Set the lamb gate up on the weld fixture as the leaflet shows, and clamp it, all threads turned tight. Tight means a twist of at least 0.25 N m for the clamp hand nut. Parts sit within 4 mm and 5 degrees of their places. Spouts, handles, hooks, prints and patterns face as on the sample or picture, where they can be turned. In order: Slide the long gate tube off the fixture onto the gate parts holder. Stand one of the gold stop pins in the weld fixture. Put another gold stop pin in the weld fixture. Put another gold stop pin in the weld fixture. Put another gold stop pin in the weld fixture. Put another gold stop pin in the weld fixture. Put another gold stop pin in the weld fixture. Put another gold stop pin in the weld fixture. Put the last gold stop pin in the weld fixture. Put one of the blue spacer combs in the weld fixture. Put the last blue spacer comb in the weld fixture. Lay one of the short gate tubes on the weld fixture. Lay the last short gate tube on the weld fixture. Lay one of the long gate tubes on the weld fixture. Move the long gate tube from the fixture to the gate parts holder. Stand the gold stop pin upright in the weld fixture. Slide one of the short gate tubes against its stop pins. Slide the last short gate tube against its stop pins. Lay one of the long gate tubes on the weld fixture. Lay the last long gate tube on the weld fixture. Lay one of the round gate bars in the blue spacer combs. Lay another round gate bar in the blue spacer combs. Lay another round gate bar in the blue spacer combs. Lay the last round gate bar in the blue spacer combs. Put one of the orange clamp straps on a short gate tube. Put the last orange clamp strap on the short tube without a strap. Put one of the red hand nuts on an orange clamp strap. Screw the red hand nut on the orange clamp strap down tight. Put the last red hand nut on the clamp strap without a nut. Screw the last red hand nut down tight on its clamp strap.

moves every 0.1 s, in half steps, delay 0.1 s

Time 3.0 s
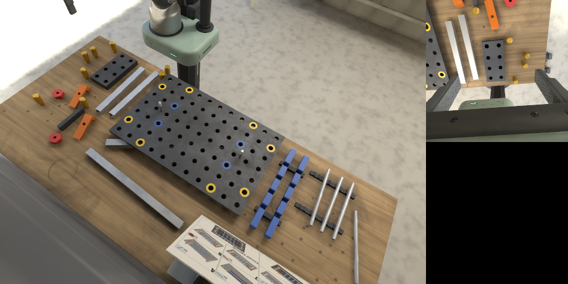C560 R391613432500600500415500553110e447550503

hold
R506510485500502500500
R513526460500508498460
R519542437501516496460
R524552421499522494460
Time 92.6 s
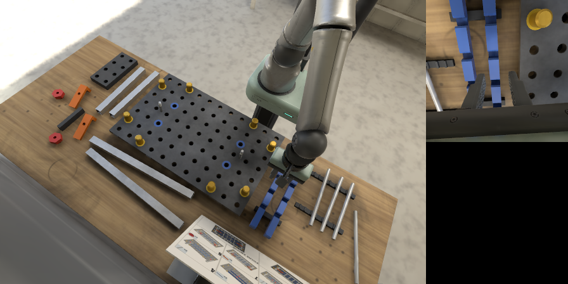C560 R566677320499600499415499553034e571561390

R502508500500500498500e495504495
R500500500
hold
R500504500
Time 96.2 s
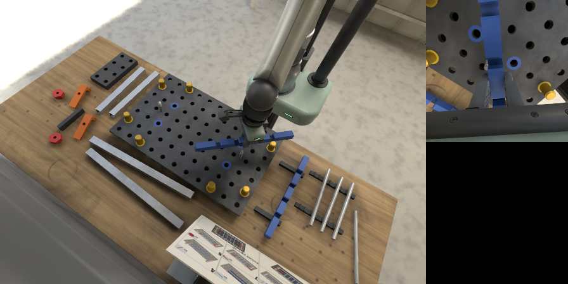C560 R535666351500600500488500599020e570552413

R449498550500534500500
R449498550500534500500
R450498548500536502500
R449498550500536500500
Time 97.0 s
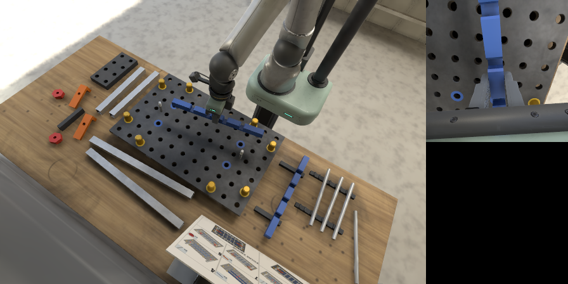C560 R512667373500600500542500591020e567552418

R468532532500524500500
R481542520500514500500
R490552508500506502500
R497552503
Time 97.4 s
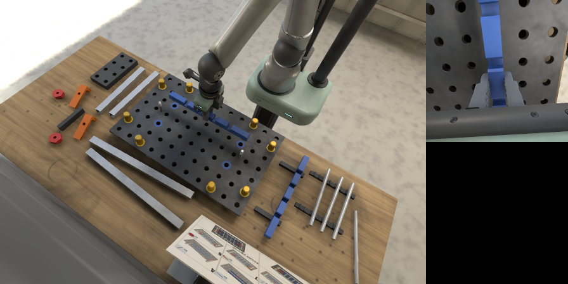C560 R507677378500600500554500584020e561554413

R500532502500500500500
R500508500
hold
hold
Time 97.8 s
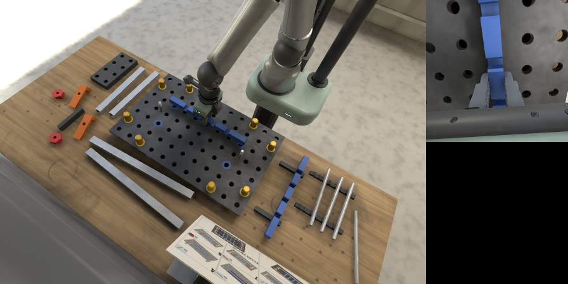C560 R507681378500600500554500584020e559555410

R500504500
R500510500
R500514500
R500514500
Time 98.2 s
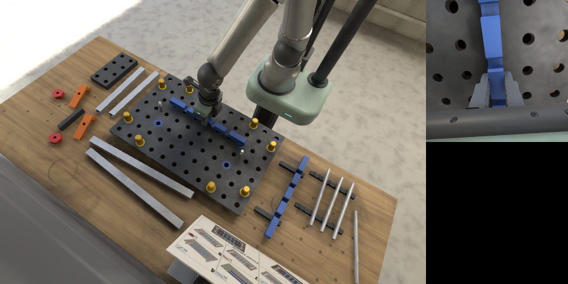C560 R507684378500600500554500584020e557556409

R500514500
R500514500
hold
R500500500
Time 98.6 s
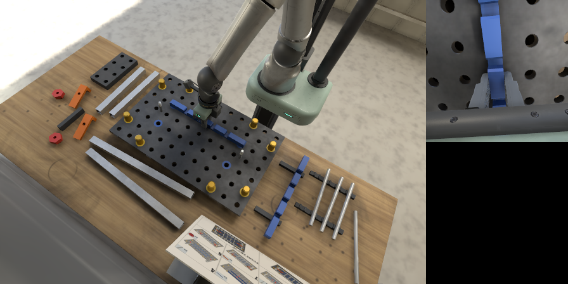C560 R507687378500600500554500584020e556557407

hold
hold
R500500500500500500510
hold
hold
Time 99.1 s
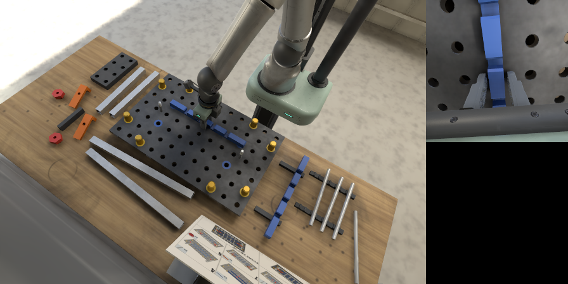C560 R507687378500600500554500584030e556557407

hold
R502496500
R502470500
R500442500
R502426500
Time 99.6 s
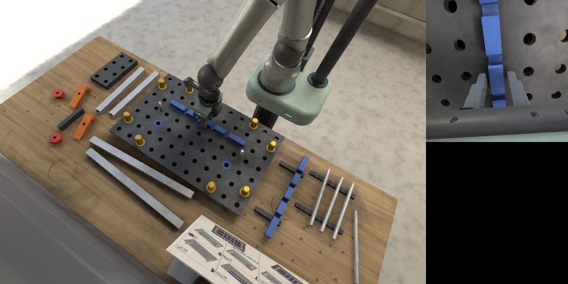C560 R507680378500600500554500584030e559555411

R505424495502496499500
R519442482502484499500
R535466465500474500504
R550486454500466500500
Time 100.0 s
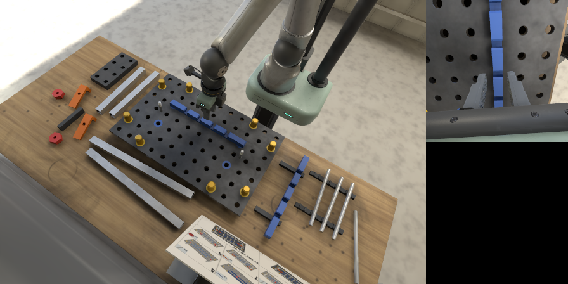C560 R512667374500600501544499590034e567552418

R559498448500462500500
R560504444500462500500
R560504444500464500500
R560504446499464498500
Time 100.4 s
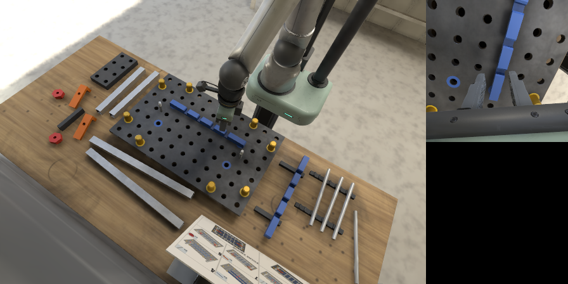C560 R525667362499600501517499599034e569552416

R560506446499462498500
R560506446500462500500
R560504444500462500500
R560504444500462500500
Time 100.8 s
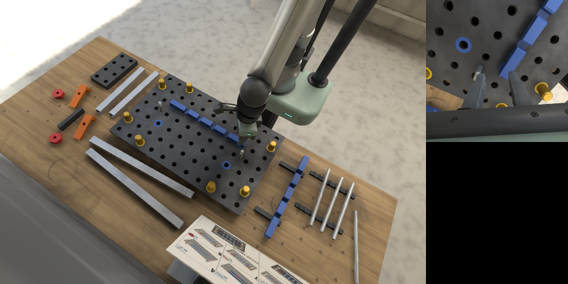C560 R538668350500600501488499599034e571553412

R560504446500464500500
R560504446498464500500
R560504446498462500500
R560504444500462500500
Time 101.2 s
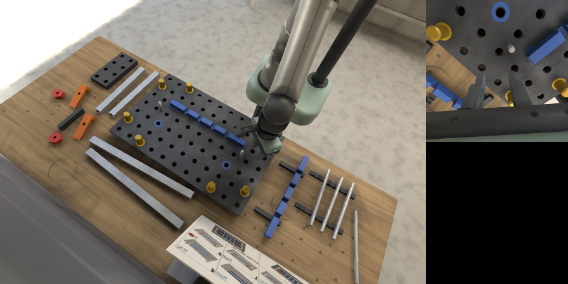C560 R551669338500600500460500592034e572554406

R560506444500462498500
R560504444500462498500
R560504446498464500500
R560504446498464500500
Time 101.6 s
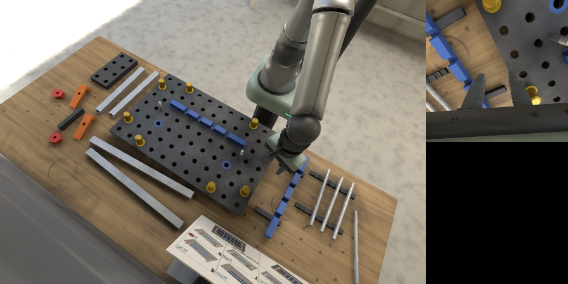C560 R565670325500600500435500576034e573557397

R558506446500464500500
R553512451500466500500
R546520459498470500500
R528534476498480500500
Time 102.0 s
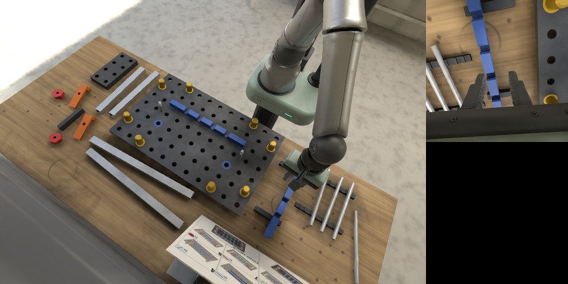C560 R576673315500600500418500557034e574562388

R513542489500492500500
R503528497
hold
R498500501
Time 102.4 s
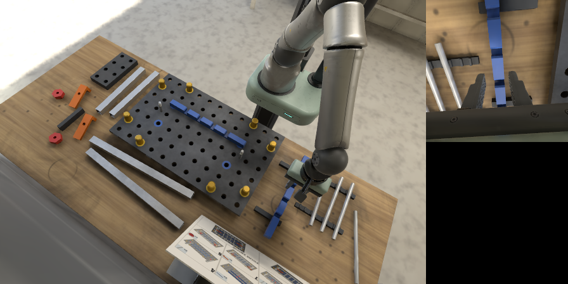C560 R578679313500600500416500554034e574564384

hold
hold
hold
R500520500
R501540502
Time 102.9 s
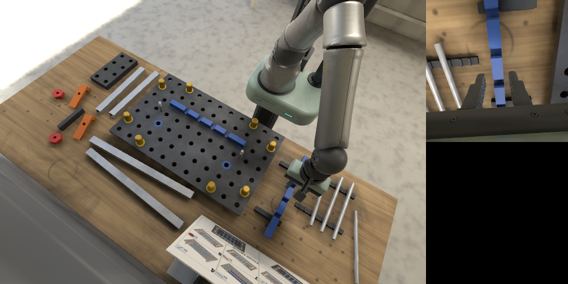C560 R578679313500600500416500554034e574565383

R501548502
R500544500
R500540500
R500532500
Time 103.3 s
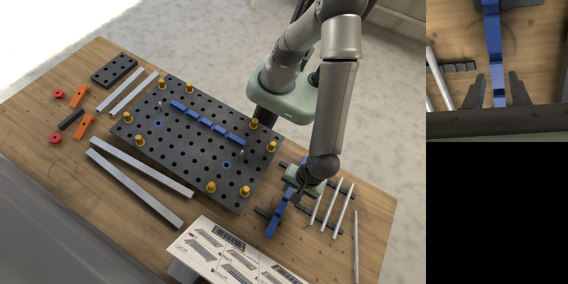C560 R578690313500600500416500554034e574569378

R500518500
hold
hold
R500498500500500502466
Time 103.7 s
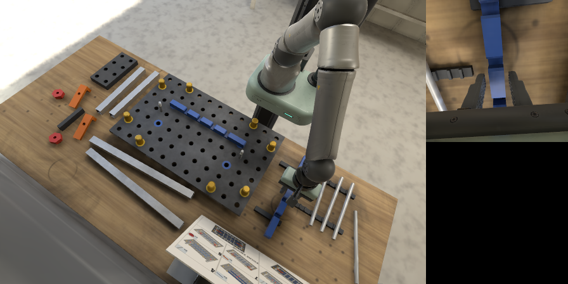C560 R578693313500600500416500554034e574570377

hold
hold
hold
hold
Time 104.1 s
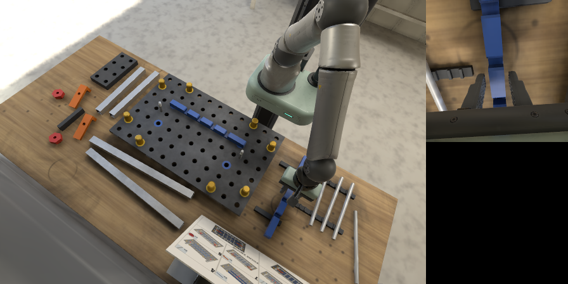C560 R578693313499600500416499554020e574569377

hold
R500496500
R500472500
R500444500
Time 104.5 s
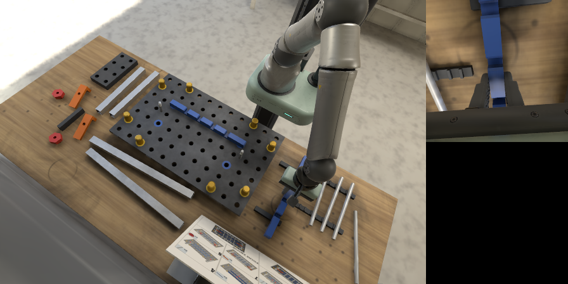C560 R578691313499600500416499554020e574569378

R500428500
R498424501500504498500
R486428509500516498500
R470436516498528500500
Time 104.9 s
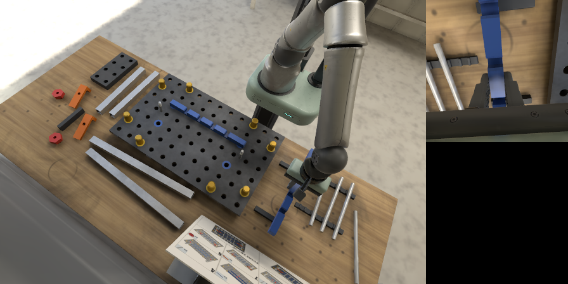C560 R577675314500600500419500558020e575562387

R454452522500534500500
R442464530500536500500
R435478534500534500500
R430488537500534500500
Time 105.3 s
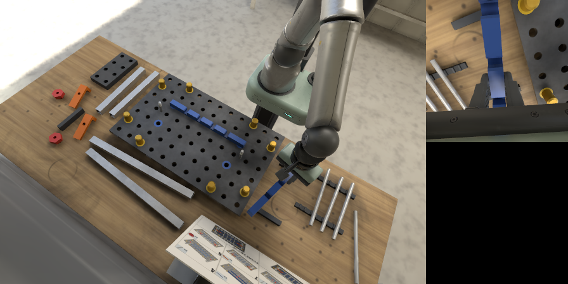C560 R565667320500600500437500578020e573558396

R428496537500536500500
R428498537500536500500
R430498537500534500500
R430498537500534500500
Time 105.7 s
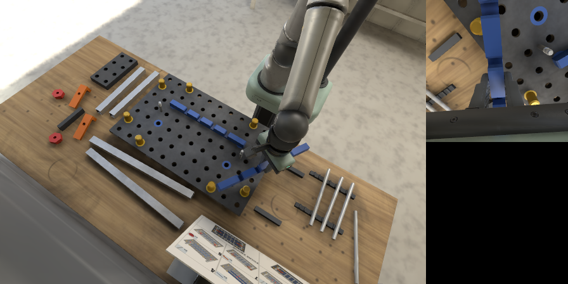C560 R549666329500600500461501592020e570556400

R428498537500536500500
R428498537501536502500
R430498537501536502500
R430498535500534500500
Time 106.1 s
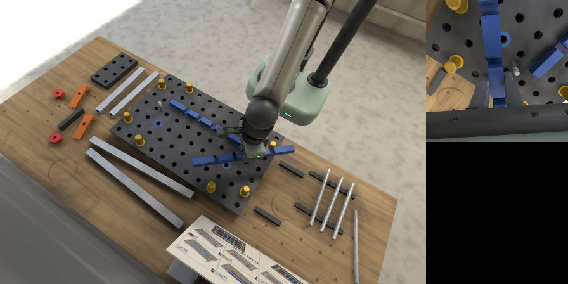C560 R533666337500600500488500599020e567556403

R428498535500534500500
R428498537500536500500
R430498537500536500500
R430498537500534500500
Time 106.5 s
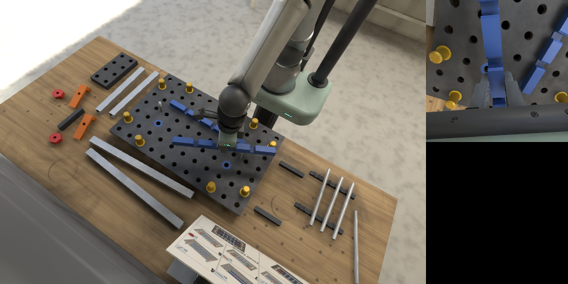C560 R517666345500600500516500599020e563556404

R430498537500534500500
R430498537500536500500
R432506536500536500500
R437518533500532500500
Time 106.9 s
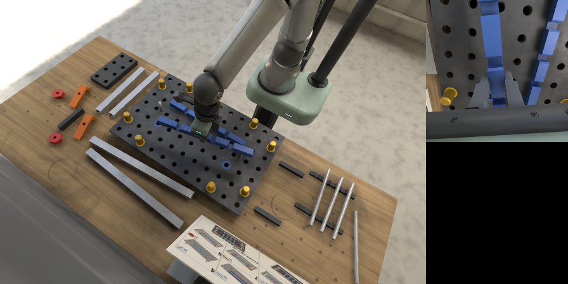C560 R502667353501600500542500591020e558558403

R451532524500524502500
R470544516500516502500
R486554507
R495554503
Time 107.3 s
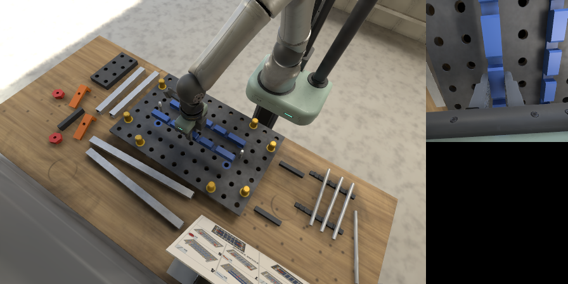C560 R494677357500600500554500584020e552562398

R500532500500500500500
hold
hold
hold
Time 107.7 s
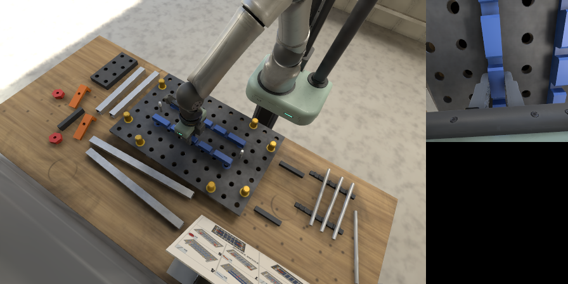C560 R494681357500600500554500584020e550563396

hold
R502504500502500500500
R500512500502500499500
R500514500
R500512500
